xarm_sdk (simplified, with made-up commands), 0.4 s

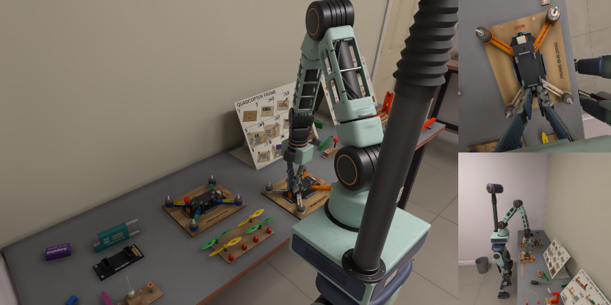R 346 -150 64, 0 0 -100, -100 -3 0, 13. Base. Camera -277 664 833, 66 -54 -53, -64 -77 -1
arm.set_servo_cartesian([346.1, -149.7, 64.5, 179.8, 0.0, -88.4])
arm.set_gripper_position(81)
base.move(0.0, 0.0, 0.0)

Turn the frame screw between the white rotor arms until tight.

arm.set_servo_cartesian([347.0, -149.7, 64.9, 179.8, 0.0, -94.0])
arm.set_gripper_position(40)
base.move(-0.1, 0.2, 0.0)
